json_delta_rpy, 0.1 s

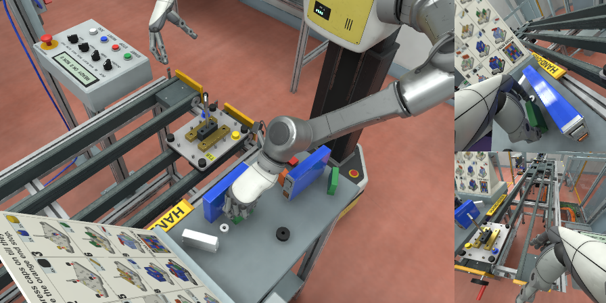R 564 -228 173, -25 46 -85, 96 -1 -29, 104, tips 9 -10 133, 25 112 135, 7 113 135, -11 113 131. L 734 255 45, 0 0 -100, -100 -2 0, 36, tips 12 -13 134, 17 -83 135, 7 -47 74, -11 -44 66. Base. Camera 1049 573 815, -41 -48 -78, -77 64 0

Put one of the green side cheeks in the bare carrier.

{"left": {"position": {"x": 0.2, "y": 0.2, "z": 4.0}, "grip": 0.20, "thumb": {"thumb_x": 1.0, "thumb_y": -0.3, "thumb_z": -0.8}, "ring": {"ring_x": 0.0, "ring_y": -0.5, "ring_z": -1.0}}}
